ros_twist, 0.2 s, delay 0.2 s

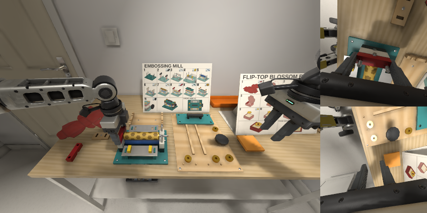R 332 -329 192, 0 0 -100, 100 0 0, 31. L 411 162 85, 0 0 -100, 100 -1 0, 75. Base. Head 0 37. Camera 127 0 441, 80 0 -61, 0 -100 0

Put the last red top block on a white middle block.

right_twist: {linear: {x: 0.000, y: 0.000, z: 0.000}, angular: {x: 0.00, y: 0.00, z: 0.00}}
right_gripper: {position: 0.031}
left_twist: {linear: {x: 0.000, y: 0.000, z: 0.000}, angular: {x: 0.00, y: 0.00, z: 0.00}}
left_gripper: {position: 0.094}
cmd_vel: {linear: {x: 0.000, y: 0.000}, angular: {z: 0.00}}
head: {pan: 0.00, tilt: 0.00}
